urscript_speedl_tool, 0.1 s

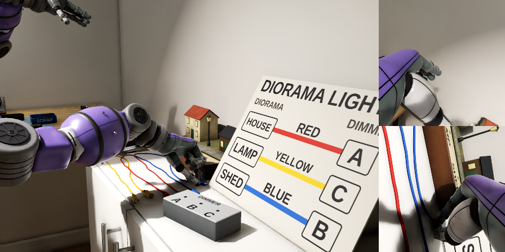R 20 345 941, 55 79 -26, 52 -9 85, 1, tips 12 34 124, 16 56 126, 7 44 70, -10 40 62. L -352 -52 1299, 78 60 -17, -30 13 -94, 96, tips 15 12 123, 21 -106 124, 4 -106 125, -13 -107 122. Base. Camera 1159, 0 22 98, 100 0 0

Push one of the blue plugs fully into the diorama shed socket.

speedl(in_tool([-0.031, 0.008, -0.046, 0.00, 0.00, 0.00]), a=5) # right
rq_move(255) # right
set_thumb([0.005, 0.011, -0.005]) # right
set_index([0.005, -0.015, -0.008]) # right
set_middle([0.000, 0.000, -0.018]) # right
set_ring([0.000, 0.004, -0.014]) # right
speedl(in_tool([0.000, 0.000, 0.000, 0.00, 0.00, 0.00]), a=5) # left
rq_move(0) # left
set_thumb([0.000, 0.000, 0.000]) # left
set_index([0.000, 0.000, 0.000]) # left
set_middle([0.000, 0.000, 0.000]) # left
set_ring([0.000, 0.000, 0.000]) # left
set_base([0.000, 0.000, 0.00])
